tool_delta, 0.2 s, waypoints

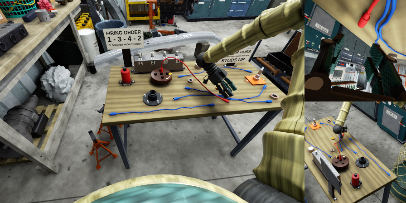R 439 540 599, 65 57 -51, 62 -1 78, 51. Base. Camera 619, 0 72 69, 100 0 0

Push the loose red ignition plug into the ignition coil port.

R508500506502500501488 B500500500
